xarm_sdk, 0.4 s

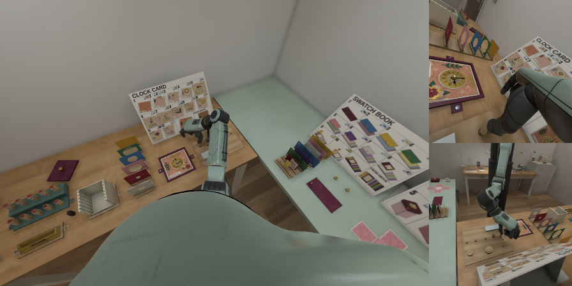R 665 -58 58, 10 13 -99, 58 80 16, 48, tips 20 9 148, 19 101 148, 8 52 90, -13 49 80. Base. Camera 98 -21 832, 53 -16 -83, -30 -96 0
arm.set_servo_cartesian([664.6, -58.4, 57.5, 170.6, -0.1, 143.7])
arm.set_gripper_position(354)
arm.move_thumb(19.8, 9.5, 148.2)
arm.move_index(19.4, 100.6, 148.4)
arm.move_middle(8.1, 52.4, 89.7)
arm.move_ring(-13.2, 48.6, 79.8)
base.move(0.0, 0.0, 0.0)

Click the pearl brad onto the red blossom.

arm.set_servo_cartesian([661.5, -67.9, 54.9, 173.2, 0.0, 118.2])
arm.set_gripper_position(186)
arm.move_thumb(22.3, 25.3, 128.9)
arm.move_index(22.7, 83.9, 130.6)
arm.move_middle(8.1, 53.0, 89.8)
arm.move_ring(-13.2, 49.0, 79.1)
